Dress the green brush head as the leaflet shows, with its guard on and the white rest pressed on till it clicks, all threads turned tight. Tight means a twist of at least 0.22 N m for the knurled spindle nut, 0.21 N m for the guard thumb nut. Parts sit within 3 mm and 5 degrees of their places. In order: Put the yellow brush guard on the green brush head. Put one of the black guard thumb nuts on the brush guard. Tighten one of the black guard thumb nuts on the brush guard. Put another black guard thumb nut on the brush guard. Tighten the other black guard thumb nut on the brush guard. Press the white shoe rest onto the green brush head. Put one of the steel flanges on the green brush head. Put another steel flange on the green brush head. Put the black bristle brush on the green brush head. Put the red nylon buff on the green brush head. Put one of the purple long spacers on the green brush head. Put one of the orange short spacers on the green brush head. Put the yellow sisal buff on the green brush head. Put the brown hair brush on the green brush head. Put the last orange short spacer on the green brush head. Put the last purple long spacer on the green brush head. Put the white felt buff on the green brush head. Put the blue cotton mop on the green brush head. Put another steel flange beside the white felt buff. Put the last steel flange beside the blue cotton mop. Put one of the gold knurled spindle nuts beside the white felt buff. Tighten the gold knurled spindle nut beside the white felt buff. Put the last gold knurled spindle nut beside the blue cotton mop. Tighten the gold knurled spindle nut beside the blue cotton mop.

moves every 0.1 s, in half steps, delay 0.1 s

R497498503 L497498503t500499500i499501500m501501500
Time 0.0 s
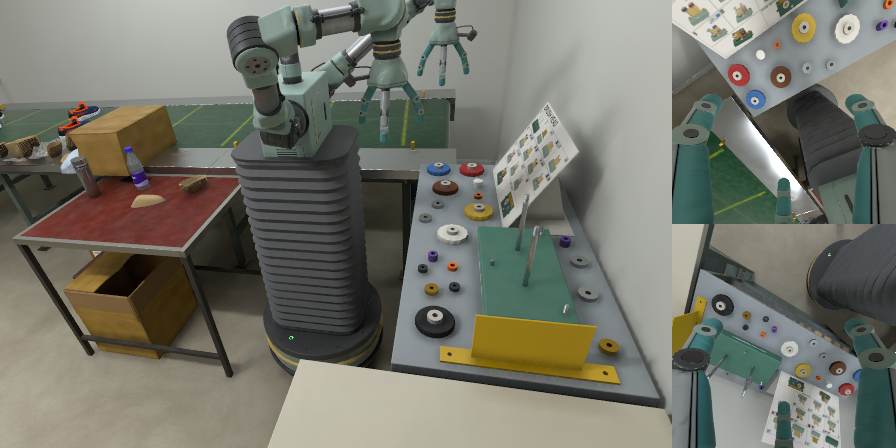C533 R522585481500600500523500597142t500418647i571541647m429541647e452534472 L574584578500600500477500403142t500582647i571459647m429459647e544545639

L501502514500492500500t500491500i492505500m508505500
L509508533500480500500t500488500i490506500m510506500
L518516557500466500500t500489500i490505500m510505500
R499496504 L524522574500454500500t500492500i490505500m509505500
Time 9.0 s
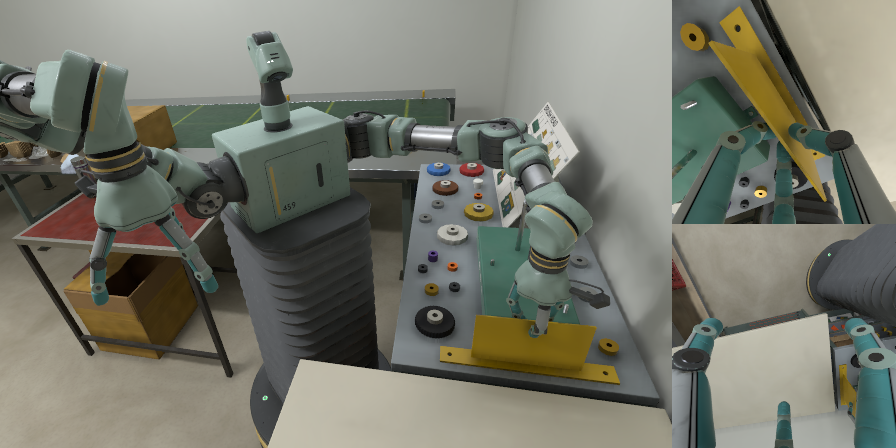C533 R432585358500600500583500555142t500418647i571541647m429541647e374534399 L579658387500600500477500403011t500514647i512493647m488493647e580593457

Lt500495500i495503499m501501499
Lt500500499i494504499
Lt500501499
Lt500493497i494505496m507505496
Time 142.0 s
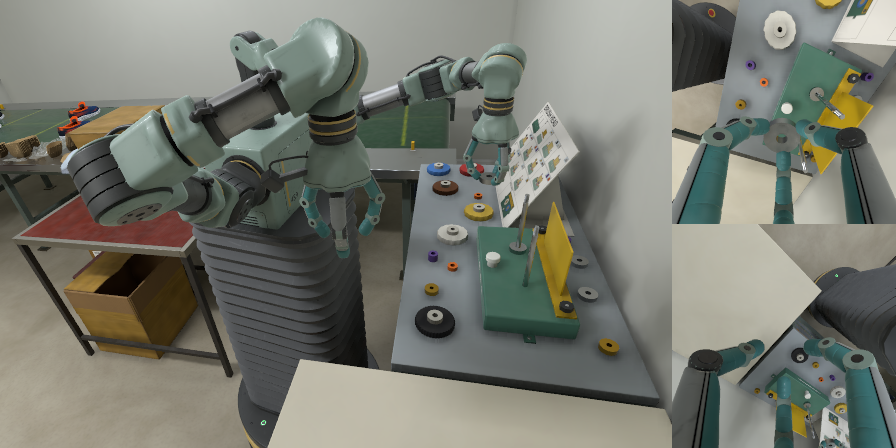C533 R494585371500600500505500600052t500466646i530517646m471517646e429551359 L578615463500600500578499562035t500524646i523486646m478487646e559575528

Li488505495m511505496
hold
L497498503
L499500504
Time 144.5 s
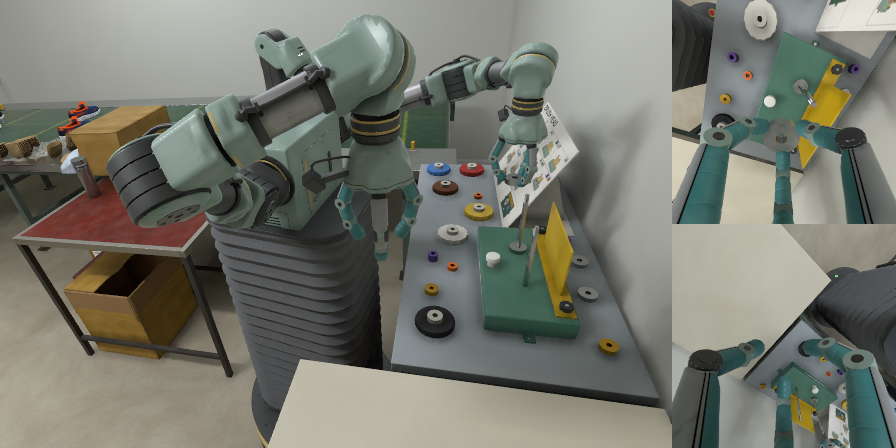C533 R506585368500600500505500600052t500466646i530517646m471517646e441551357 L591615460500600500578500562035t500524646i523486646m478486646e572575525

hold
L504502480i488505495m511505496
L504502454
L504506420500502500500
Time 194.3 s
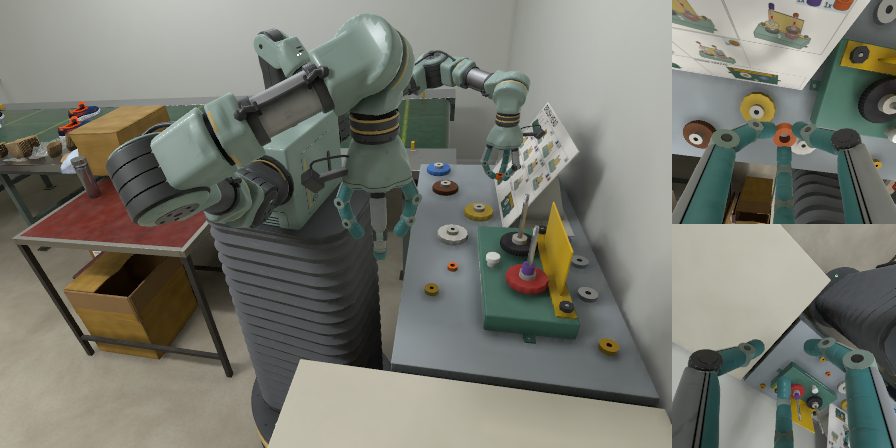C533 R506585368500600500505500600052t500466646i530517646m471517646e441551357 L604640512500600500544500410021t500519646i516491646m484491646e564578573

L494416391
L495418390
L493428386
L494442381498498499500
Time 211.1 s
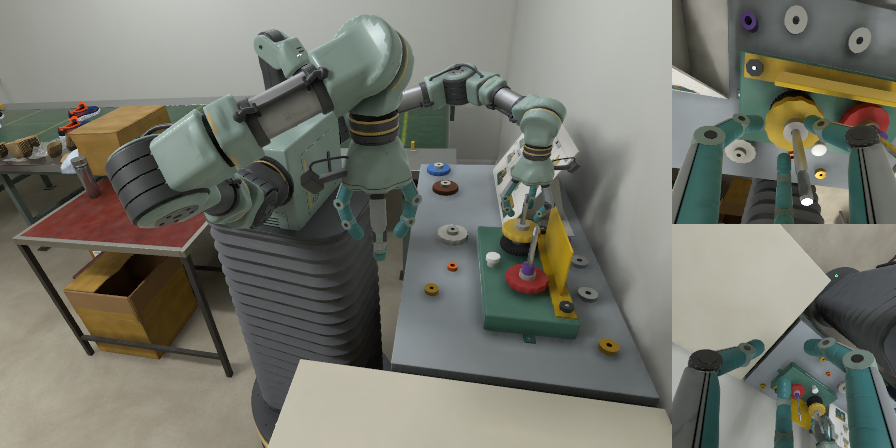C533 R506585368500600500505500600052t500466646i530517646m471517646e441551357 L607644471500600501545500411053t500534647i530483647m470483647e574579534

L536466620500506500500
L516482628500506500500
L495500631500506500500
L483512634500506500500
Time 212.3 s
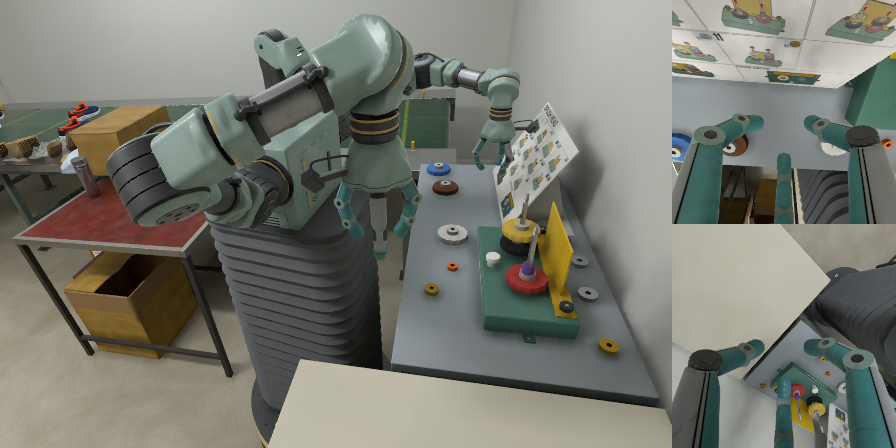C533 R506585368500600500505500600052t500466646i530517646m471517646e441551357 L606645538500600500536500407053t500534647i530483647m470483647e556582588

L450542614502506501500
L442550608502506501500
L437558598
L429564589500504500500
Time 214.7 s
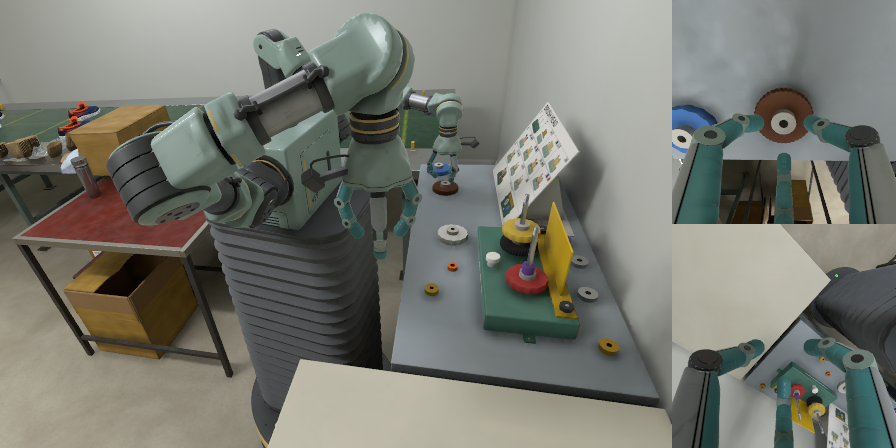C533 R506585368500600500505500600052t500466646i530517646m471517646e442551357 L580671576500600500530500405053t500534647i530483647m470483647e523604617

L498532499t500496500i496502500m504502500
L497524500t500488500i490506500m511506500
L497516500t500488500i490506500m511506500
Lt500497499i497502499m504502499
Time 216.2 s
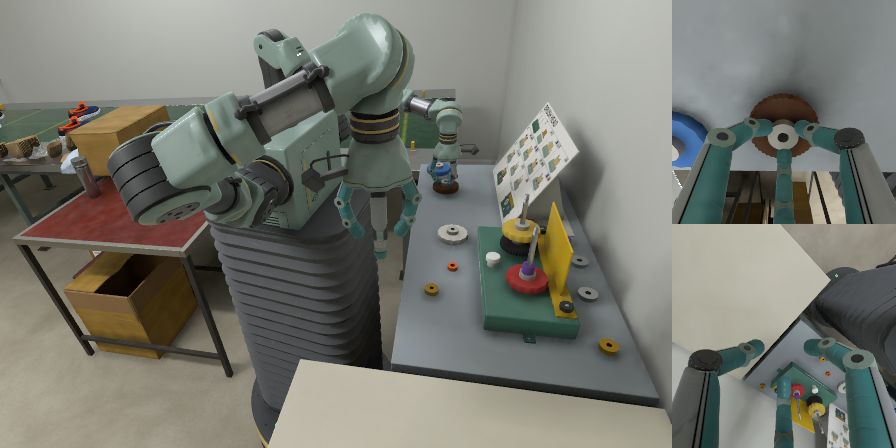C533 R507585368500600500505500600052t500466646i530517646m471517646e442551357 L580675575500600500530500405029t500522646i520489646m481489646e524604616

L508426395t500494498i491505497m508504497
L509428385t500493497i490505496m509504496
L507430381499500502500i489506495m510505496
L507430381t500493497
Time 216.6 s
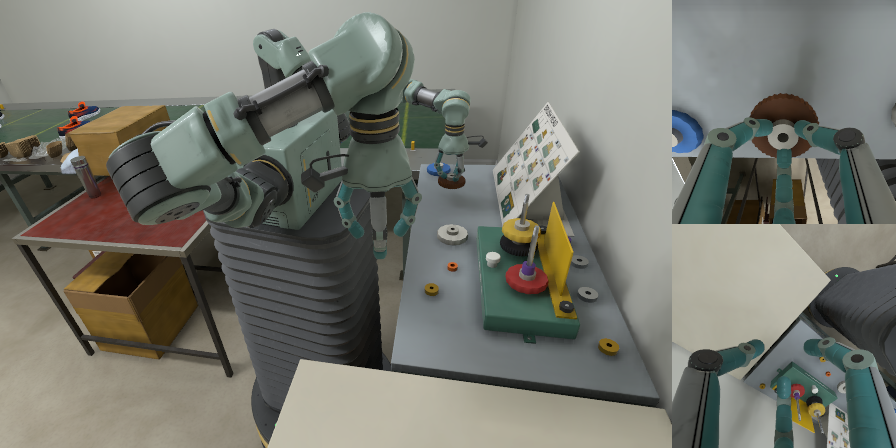C533 R507585368500600500505500600052t500466646i530517646m471517646e442551357 L582662559500600501530501405028t500522646i520489646m481489646e534598610

L509430383
L509430383
L509430383
L506430383
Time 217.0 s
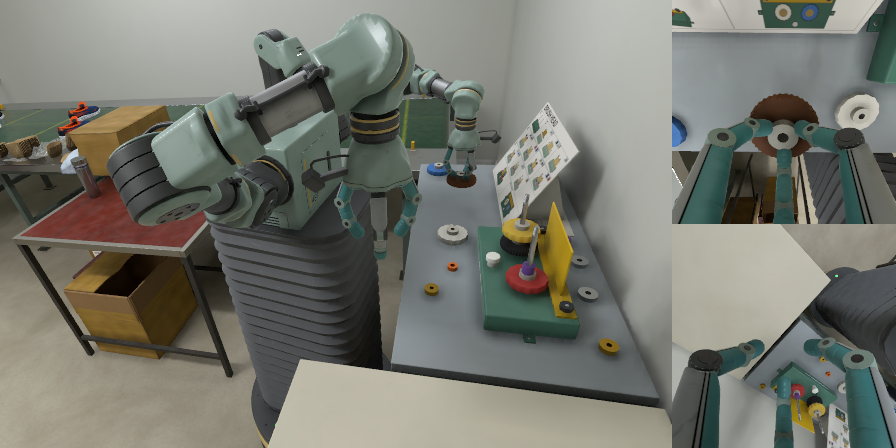C533 R507585368500600500505500600052t500466646i530517646m471517646e441551357 L584650538500600500530500404028t500522646i520489646m481489646e548589599

L507430381
L509430383
L509430383
L509432383
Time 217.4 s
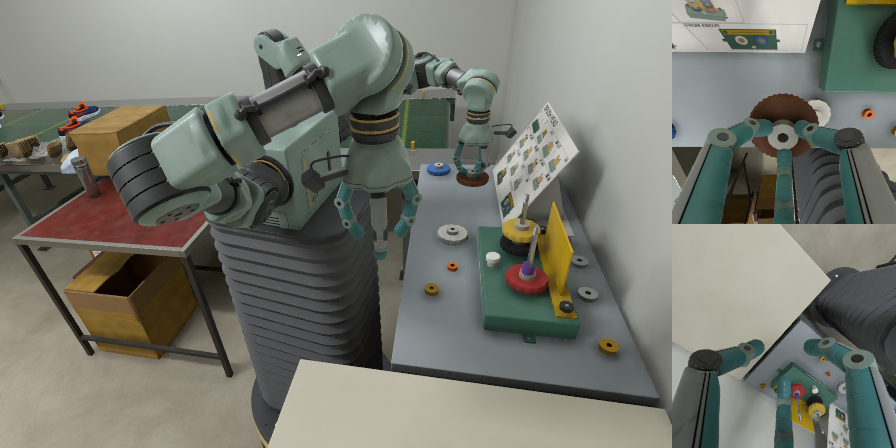C533 R507585368500600500505500600052t500466646i530517646m471517646e441551357 L586638517500600500530500405028t500522646i520489646m481489646e559580582

L509432383
L507434381
L508440380
L508446377
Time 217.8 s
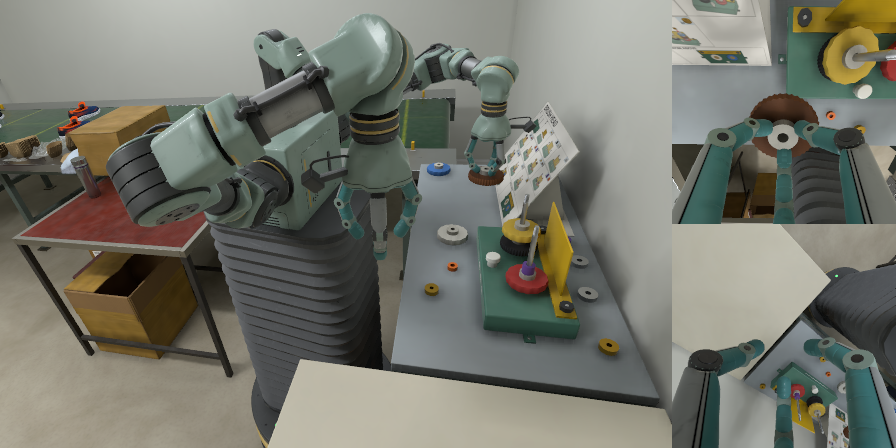C533 R506585368500600500505500600052t500466646i530517646m471517646e441551357 L588627496500600500530500405028t500522646i520489646m481489646e566571563

L511456374m510504496
L510466371
L510478368
L510486368
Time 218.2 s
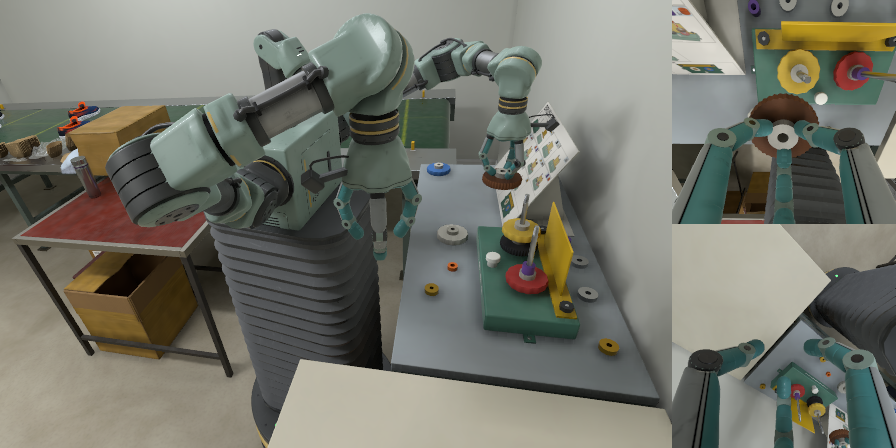C533 R506585368500600500505500600052t500466646i530517646m471517646e441551357 L590619473499600500530501405028t500522646i520489646m481489646e569566540

L510498368
L510506371
L508512380
L507512394
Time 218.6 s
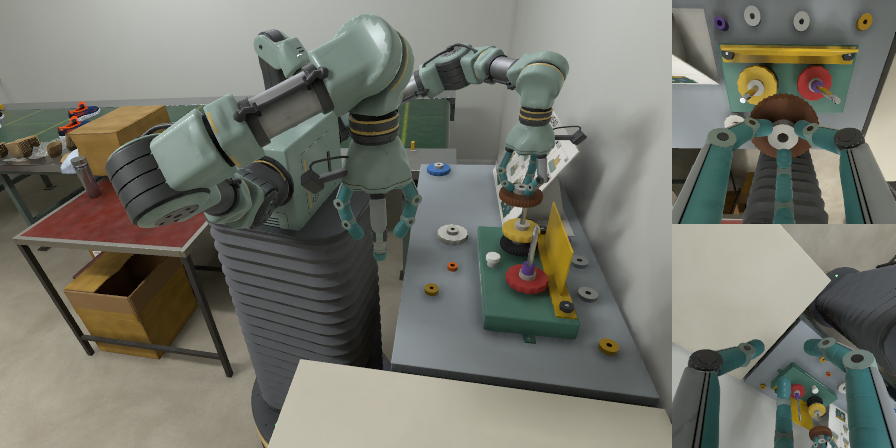C533 R506585368500600500505500600052t500466646i530517646m471517646e441551357 L593618449499600500530501405028t500522646i520489646m481489646e567565515

L505510421
L504504449
L503502474
L502500488
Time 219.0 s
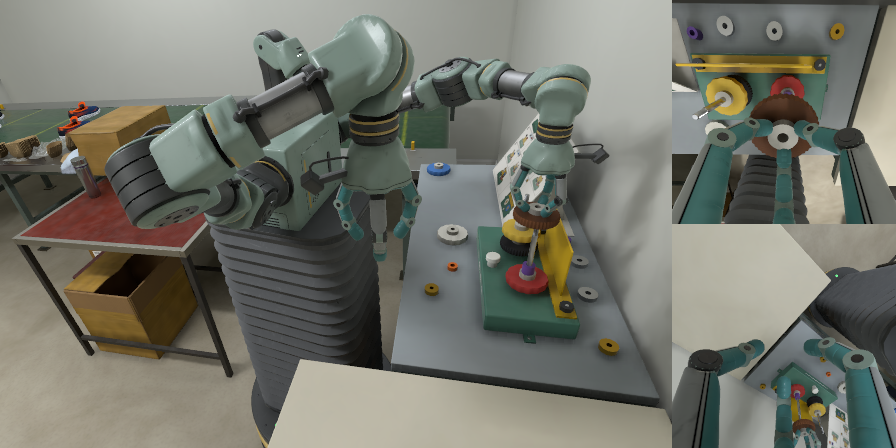C533 R506585367500600500505500600052t500466646i530517646m471517646e441551357 L594620433499600500530501405028t500522646i520489646m481489646e562569496

hold
hold
hold
hold
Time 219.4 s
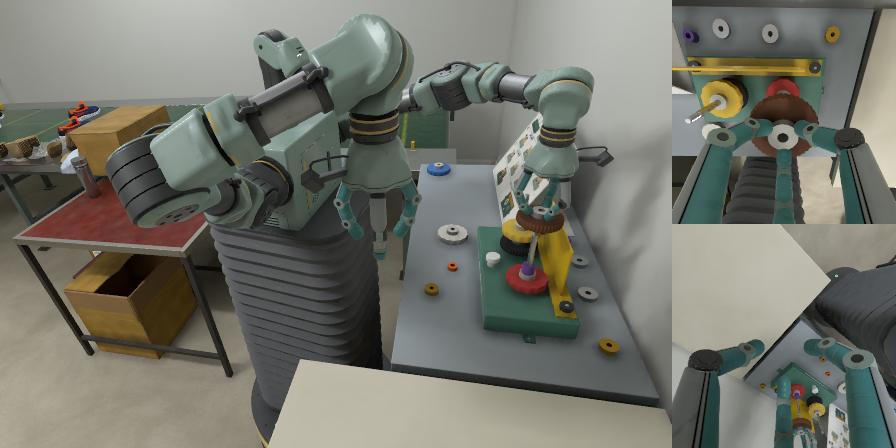C533 R506585368500600500505500600052t500466646i530517646m471517646e441551357 L595621431500600500530500405028t500522646i520489646m481489646e561569493

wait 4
Lm510503496
L496498507
hold
L496498507
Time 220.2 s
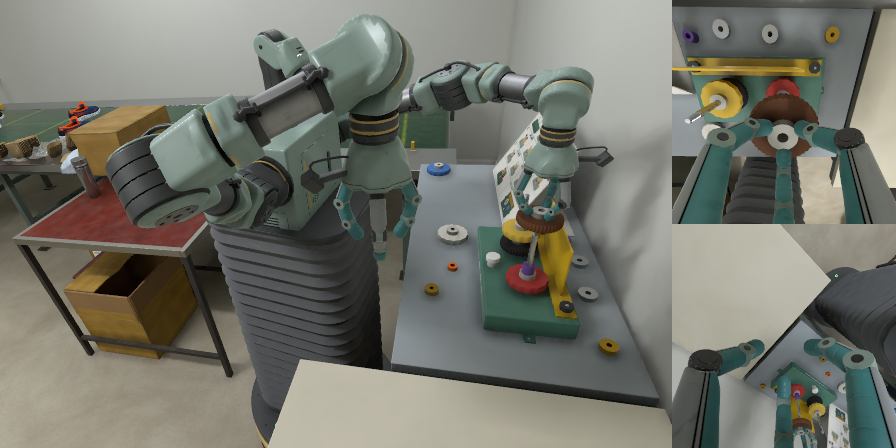C533 R506585368500600500505500600052t500466646i530517646m471517646e441551357 L595621431500600500530500404028t500521646i520489646m481489646e561569493

hold
L498498506
hold
hold
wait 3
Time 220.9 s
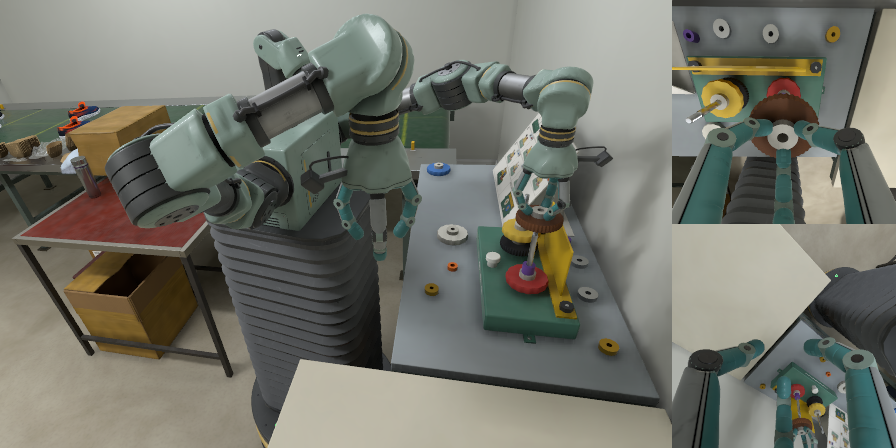C533 R506585368500600500505500600052t500466646i530517646m471517646e441551357 L595621431500600500530500404028t500521646i520489646m481489646e561569494

L496504505
L496514505i488506494
L496522505
L496528505
L497536503
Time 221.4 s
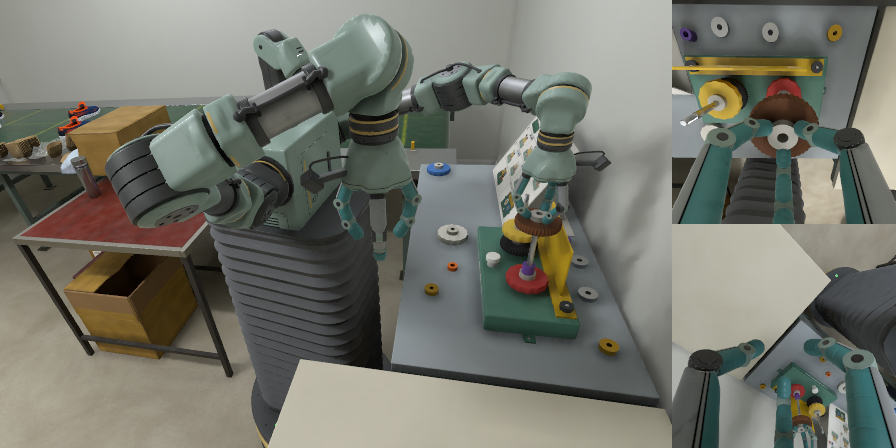C533 R506585368500600500505500600052t500466646i530517646m471517646e441551357 L594624431500600500530500405028t500521646i520489646m481489646e562571494

L497548503
L497572503
L496594505
L496598505
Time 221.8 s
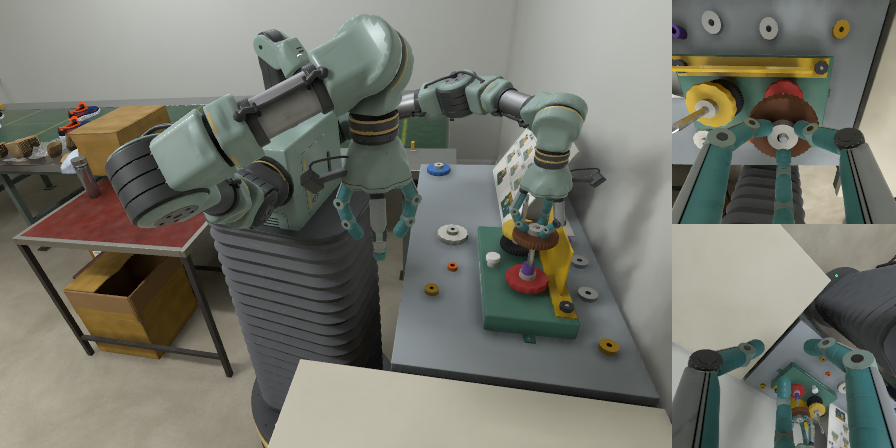C533 R506585368500600500505500600052t500466646i530517646m471517646e441551357 L594634431500600500530500404028t500521646i520489646m481489646e564575496

L499584504t500495498i491504496m507503497
L499556504t500498499i497501499m503501499
L497532503t500501500i501500500m499500500
L496512505t500502500i502499500m498499500
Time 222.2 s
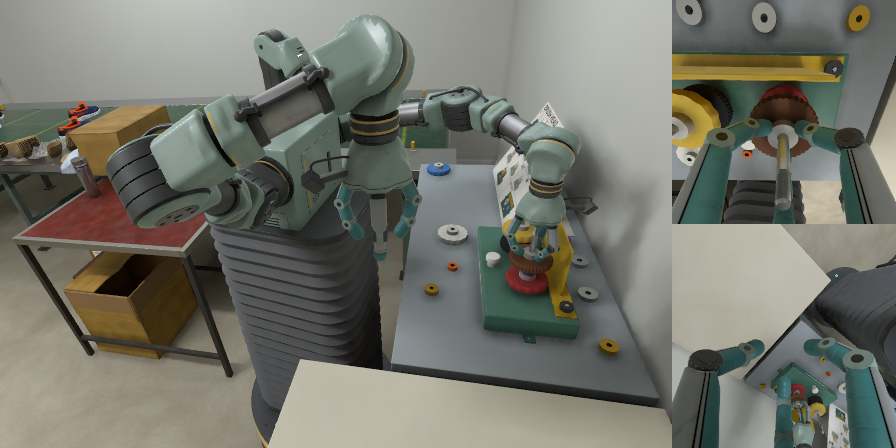C533 R506585368500600500505500600052t500466646i530517646m471517646e441551357 L594648431500600500530500404029t500522646i520488646m480489646e567585497

Lt500503500i503499500m497498500
Lt500504500i503498500m497497500
Lt500510500i507496500m492495500
hold
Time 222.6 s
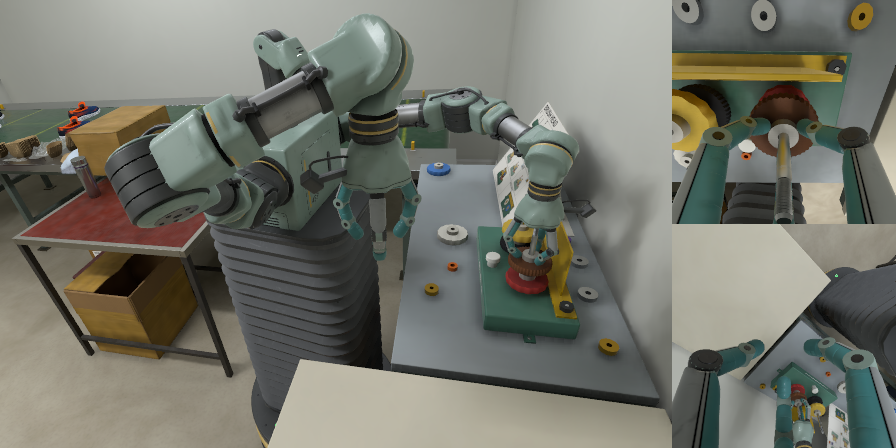C533 R506585368500600500505500600052t500466646i530517646m471517646e441551357 L594649431500600500530500405037t500526646i524487646m477486646e568586497

Li505497500
L497494503t500500501i499500500m500501500
L497472503t500495500i494503499m506504499
L497446503t500498500i498501500m502501500
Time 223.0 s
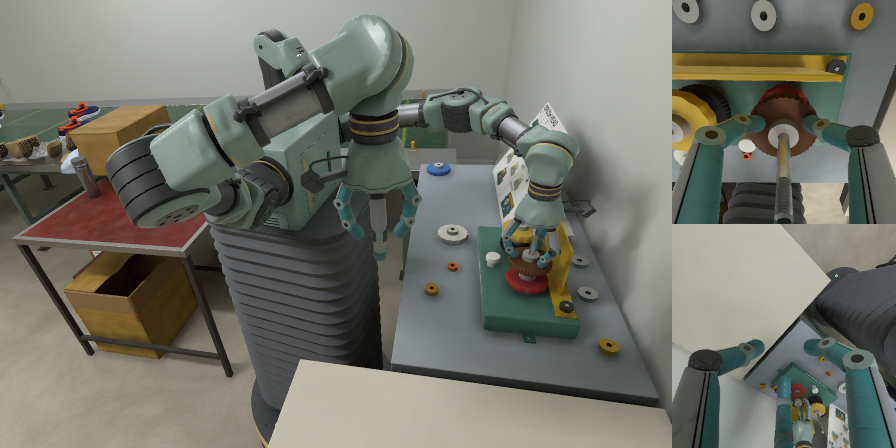C533 R506585368500600500505500600052t500466646i530517646m471517646e441551357 L594649431500600500530500405049t500533647i528484646m472484646e568586497

L500412503t500497499i497502499m503501499
L497388503t500500501i501499501m499499501
L497372503t500500501
L492370506t500501500
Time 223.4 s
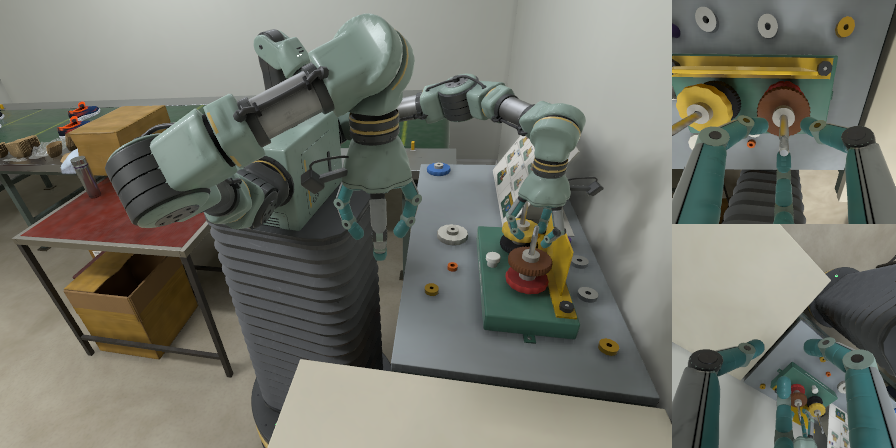C533 R506585368500600500505500600052t500466646i530517646m471517646e441551357 L595634431500600500530500405043t500530647i525485646m475485646e566578497

L479390522
L464424540
L451490556
L446552562
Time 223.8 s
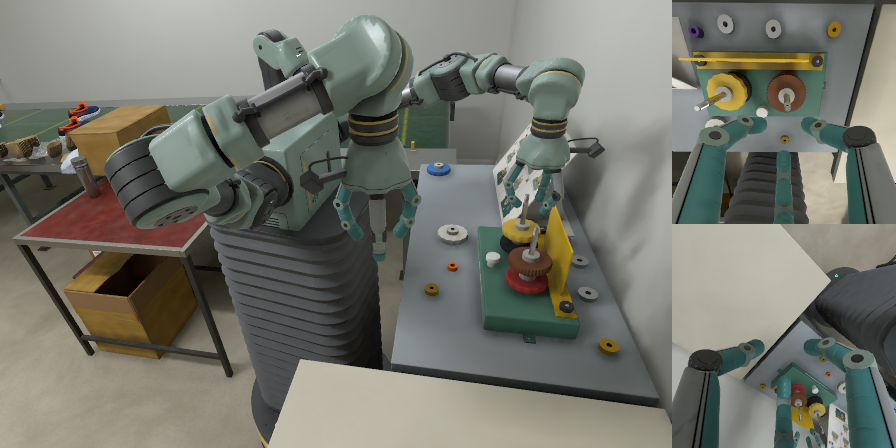C533 R506585368500600500505500600052t500466646i530517646m471517646e441551357 L591616435500600500530500404045t500531646i526485647m474485647e562566498

L446596562
L446610559
L446610556
L446610556
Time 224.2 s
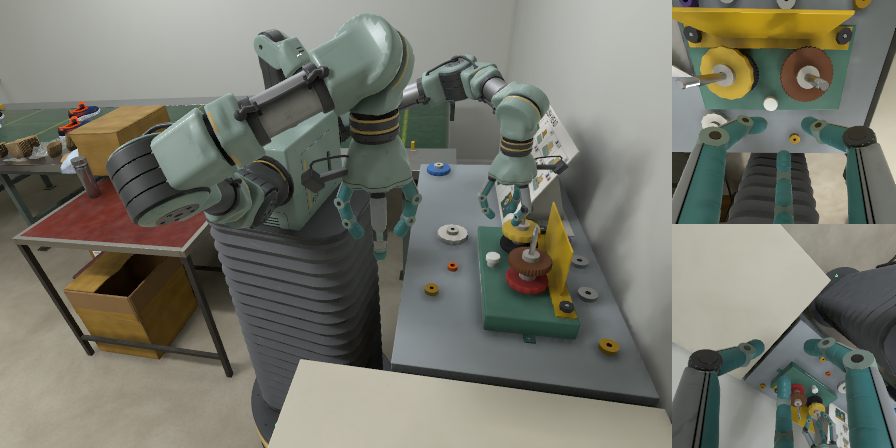C533 R507585368500600500505500600052t500466646i530517646m471517646e441551357 L581633445500600500530500404045t500531646i526485647m474485647e569571514

L446608556e528574551
L446608559e523576548
L446608559e518576544
L446608559e514574540
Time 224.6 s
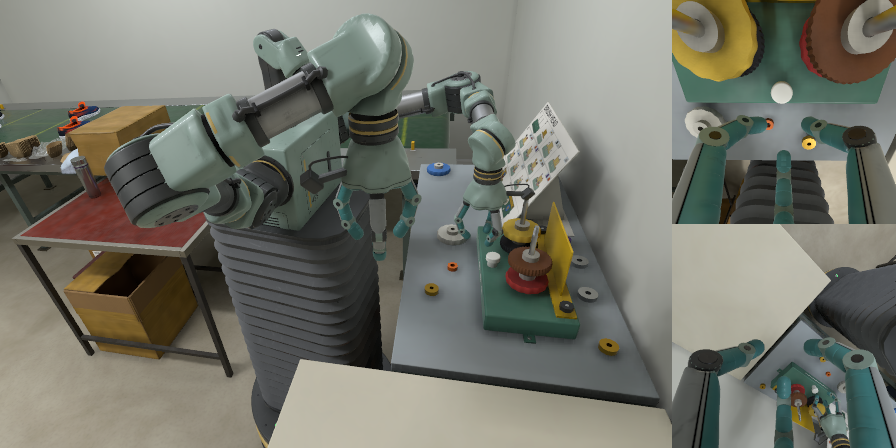C533 R506585368500600500505500600052t500466646i530517646m471517646e441551357 L572652455500600500530500405045t500531646i526485647m474485647e574583524

L450600555e511570537
L455588548e507562532
L465564536e503548521
L476544526
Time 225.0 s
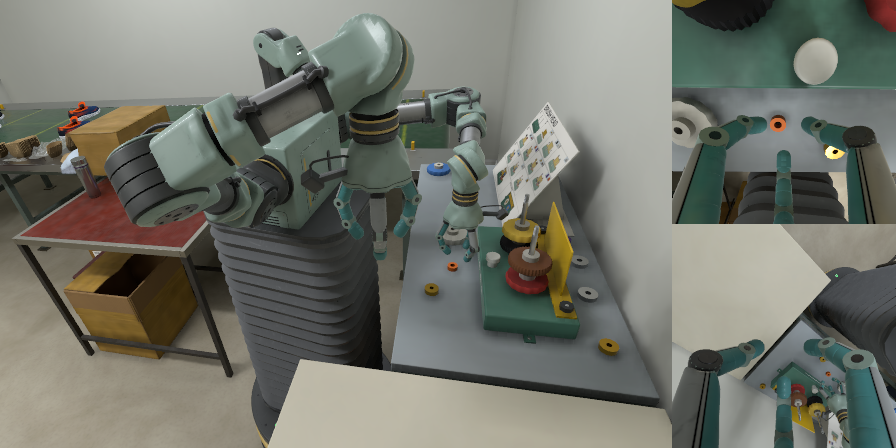C533 R506585368500600500505500600052t500466646i530517646m471517646e441550357 L563670464500600500530500404045t500531646i526485647m474485647e576595531

L486524517
L491512511
hold
hold
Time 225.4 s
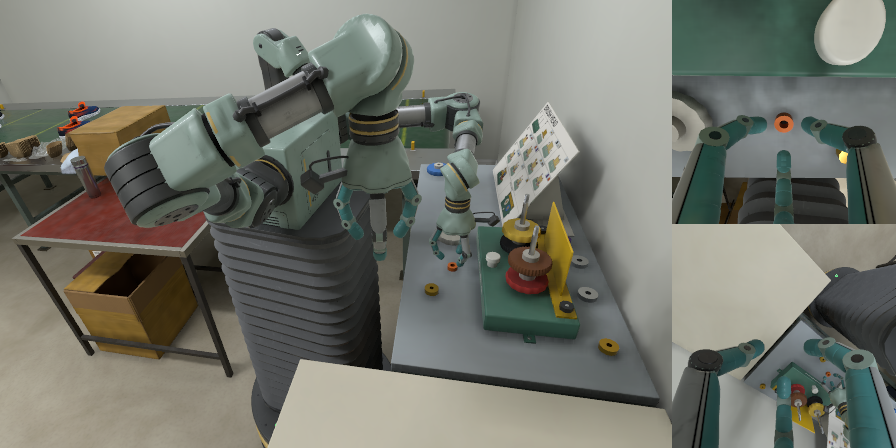C533 R506585368500600500505500600052t500466646i530517646m471517646e441551357 L561675466500600500530500405045t500531646i526485647m474485647e576600533

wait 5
L500498500
hold
hold
hold
L499512502
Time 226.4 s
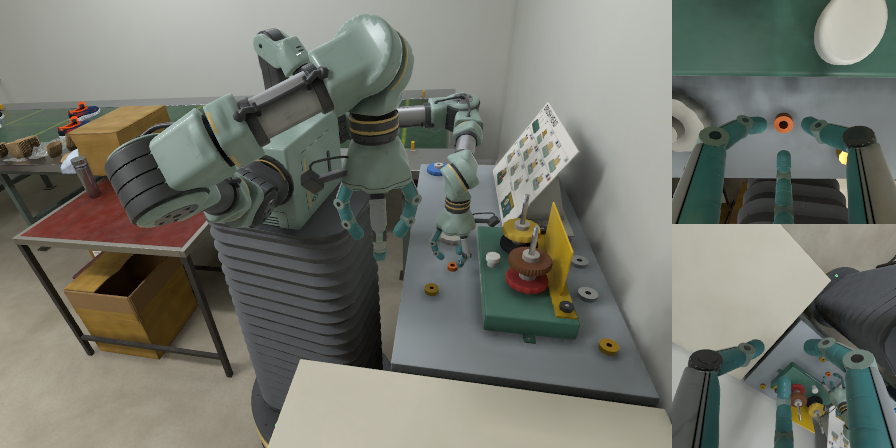C533 R506585368500600500505500600052t500466646i530517646m471517646e441551357 L561675466500600500530500405045t500531646i526485647m474485647e576600533

L499524502
L499534502
L500532503t500497500i496503500m504502500
L500524503t500489500i489506500m511506500
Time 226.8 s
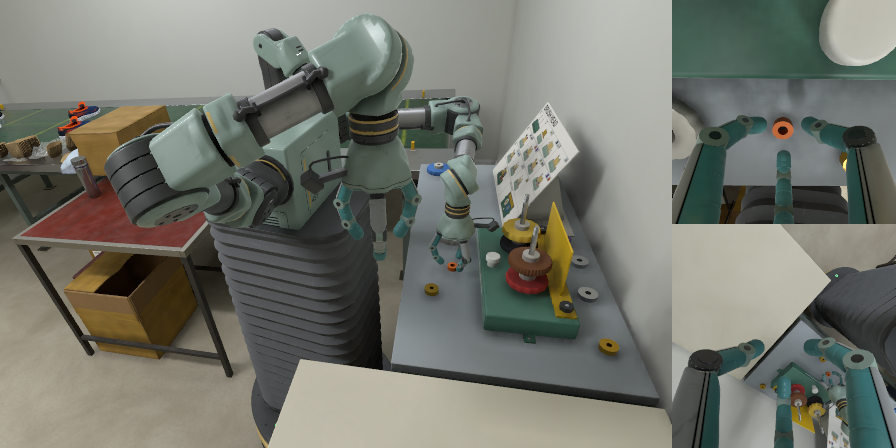C533 R506585368500600500505500600052t500466646i530517646m471517646e441551357 L561679466500600500530500404045t500531646i526485647m474485647e576602532

L500516503t500489500i489506500m511506500
Lt500490500i495503499m505503499
L497502503t500496500i496502499m504503499
Lt500499499i496502498m504502498
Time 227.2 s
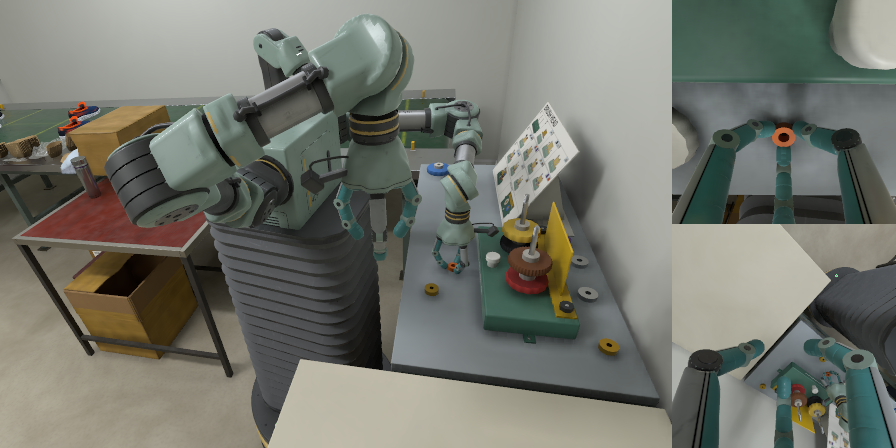C533 R506585368500600500505500600052t500466646i530517646m471517646e441551357 L561682466500600500530500404023t500519647i517490647m483490647e576605532

Lt500497498i492505497m508505497
Lt500493496i488507494m511507494
Lm511506495
Li489506495
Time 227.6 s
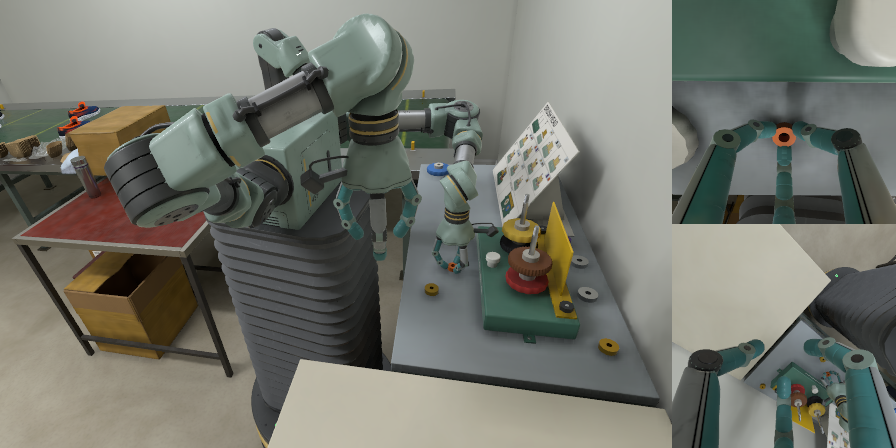C533 R506585368500600500505500600052t500466646i530517646m471517646e441551357 L561682466500600500530500404021t500519646i516491646m484492646e576605532

L499494502
L500476500
L503452497m511504495
L514424486
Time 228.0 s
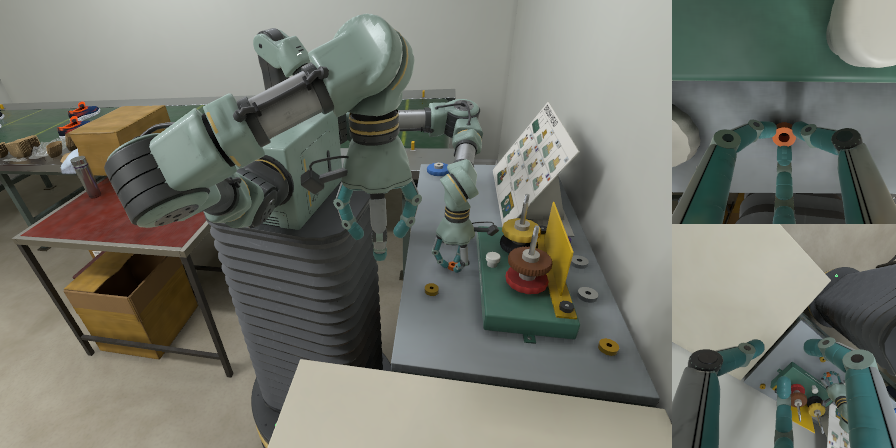C533 R506585368500600500505500600052t500466646i530517646m471517646e441551357 L561680466500600500530500405021t500519646i516491646m484491646e576604532

L526406475
L536394462
L541392456
L545392452
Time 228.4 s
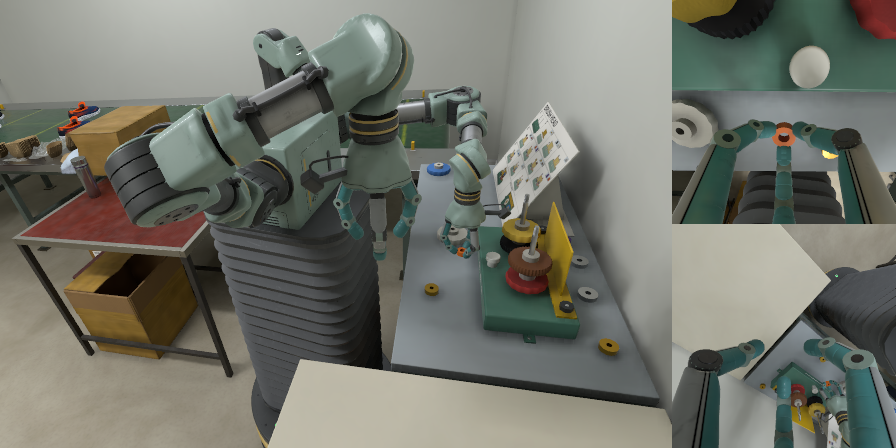C533 R506585368500600500505500600052t500466646i530517646m471517646e441551357 L566664461500600500530500405021t500519646i516491646m485491646e576594530

L549392450
L549392450
L549392450
L548394449
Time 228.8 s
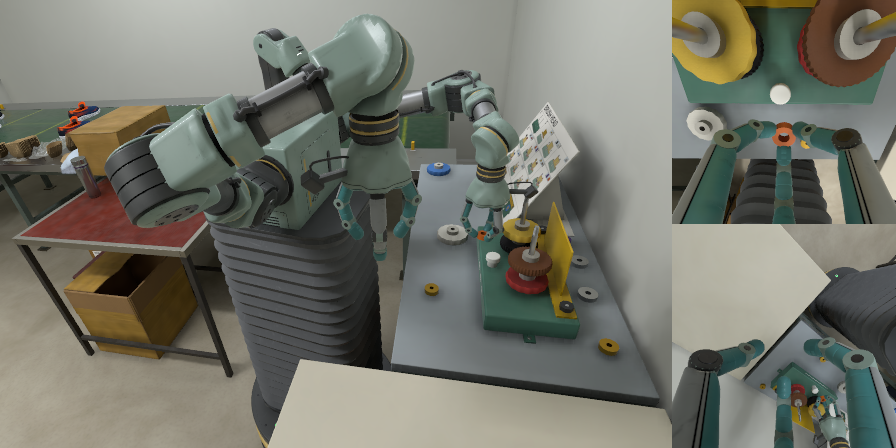C533 R506585368500600500505500600052t500466646i530517646m471517646e441551357 L575646451500600500530500404021t500519646i516491646m485491646e574582523

L549394450
L550394448
L550400448
L552428447
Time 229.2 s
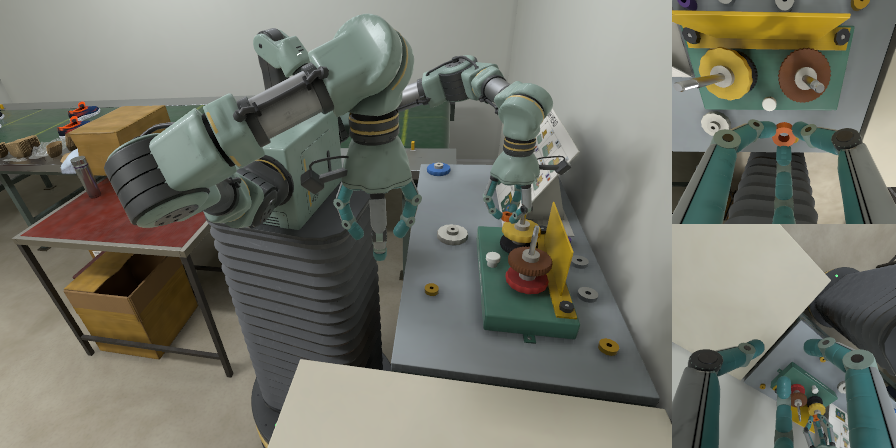C533 R506585368500600500505500600052t500466646i530517646m471517646e441551357 L584627442499600500530500404021t500519646i516491646m485491646e569571513

L550462448
L539492459
L527506473500500497500
L516510487
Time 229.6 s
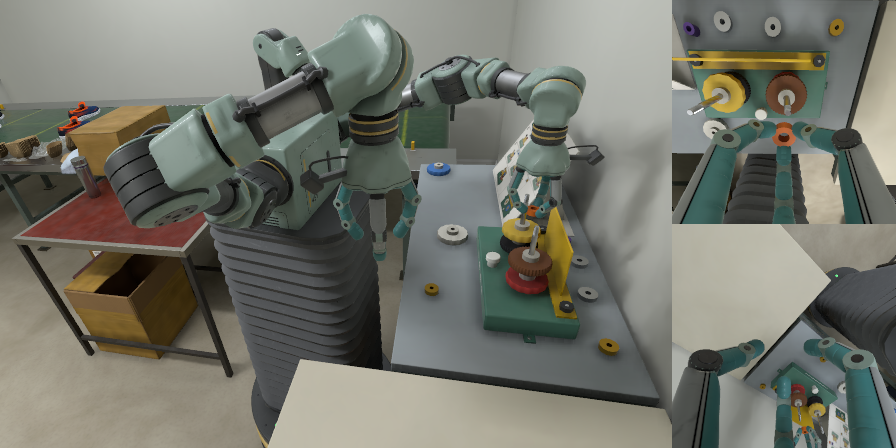C533 R506585368500600500505500600052t500466646i530517646m471517646e441551357 L592621433499600500530500404021t500519646i516491646m485491646e563568498

L509506495
L503502500
hold
hold
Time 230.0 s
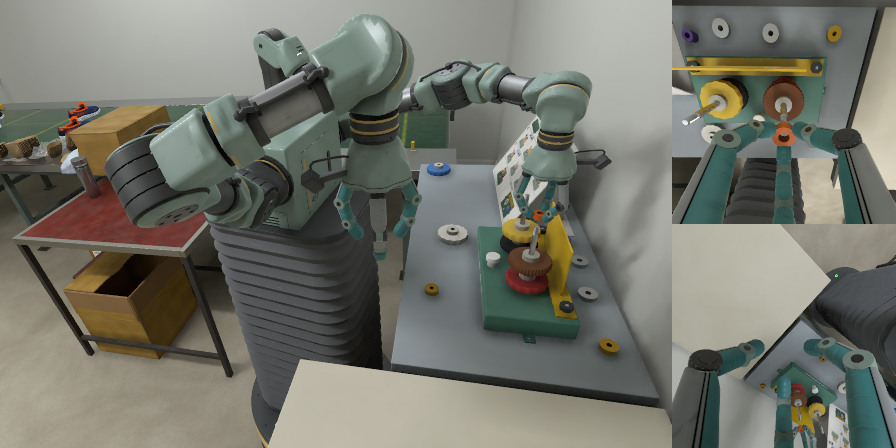C533 R506585368500600500505500600052t500466646i530517646m471517646e441550357 L595622431500600500529500404021t500519646i516491646m485491646e562569494

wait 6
L496498505
L495498506
hold
hold
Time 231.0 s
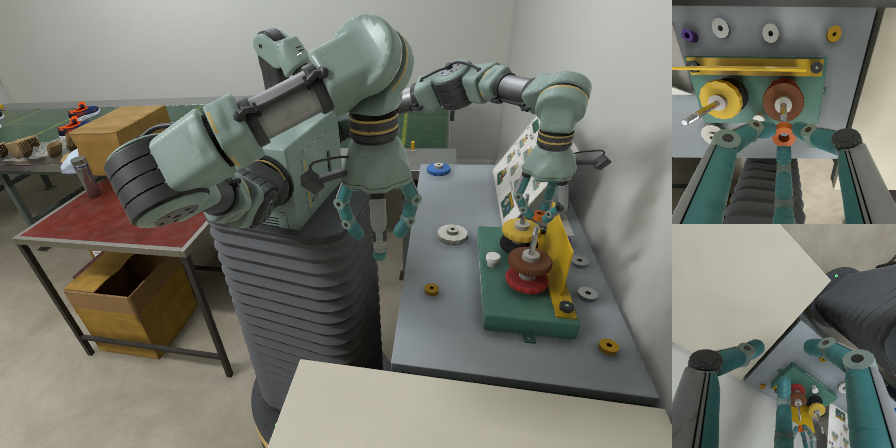C533 R506585368500600500505500600052t500466646i530517646m471517646e441551357 L594623431500600500530500404021t500519646i516491646m485491646e562569494

hold
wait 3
L499516504
L499534504
L499542504499502502500
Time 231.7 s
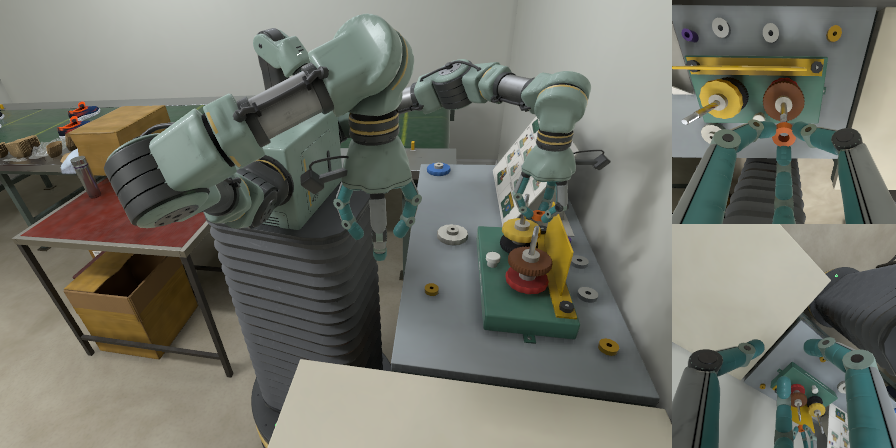C533 R506585368500600500505500600052t500466646i530517646m471517646e441551357 L594623431500600500530500404021t500519646i516491646m485491646e562570495

L499540504
L499538504
L498546506
L496566505
